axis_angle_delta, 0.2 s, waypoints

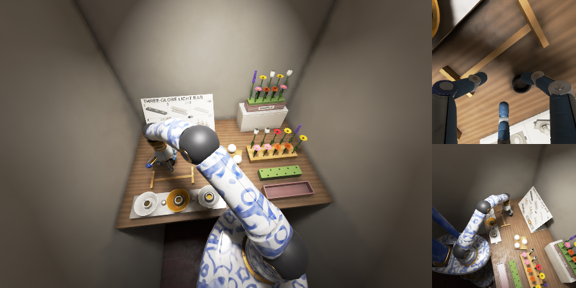R 366 482 89, 0 -1 -100, 76 65 -1, 62, tips 0 -39 146, 34 20 146, -34 19 146. Base. Camera 14 164 777, 61 11 -79, 17 -98 0

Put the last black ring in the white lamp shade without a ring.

position: 3.9 2.4 -1.2; rotation: 0.73 -0.63 0.28 0.8; gripper: 6.1; thumb: 0.0 0.0 0.0; index: -0.1 0.0 0.0; middle: 0.0 0.0 0.0
base: 0.0 0.0 0.0
